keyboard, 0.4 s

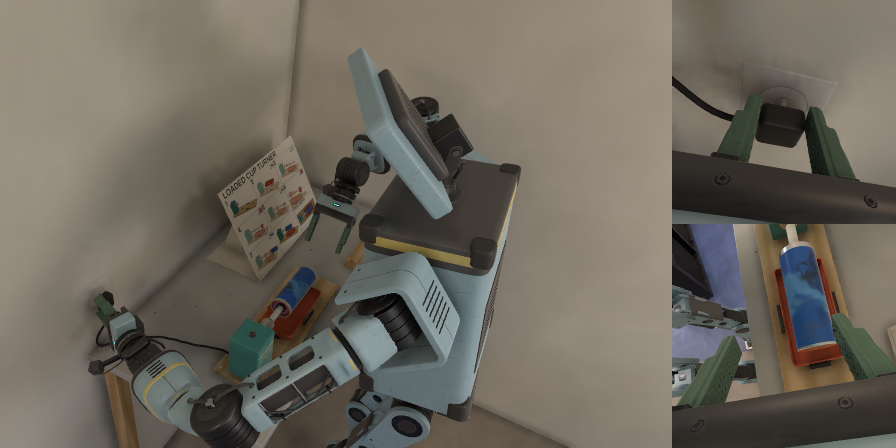R 99 910 1085, -27 76 -59, -91 0 42, 80. L -412 985 850, -72 0 70, 0 -100 -1, 39. Base. Camera 1135, 9 61 79, 99 -14 0

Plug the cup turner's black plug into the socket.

L> a14 w7 q1 x39
